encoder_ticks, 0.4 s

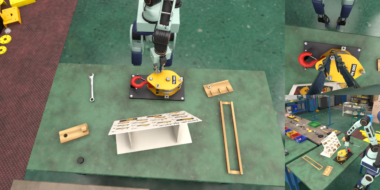R joints -38 22 -34 128 21 36 146, 394 48 135, -1 0 -100, -39 92 0, 17. Torso joints 432. Base. Camera 1033 16 1096, -44 -5 -90, -7 100 -2
1615,2298,1656,3500,2282,2463,3708,17,432,0,0,2048

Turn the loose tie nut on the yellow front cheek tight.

1615,2302,1654,3498,2287,2463,3721,27,432,0,0,2048
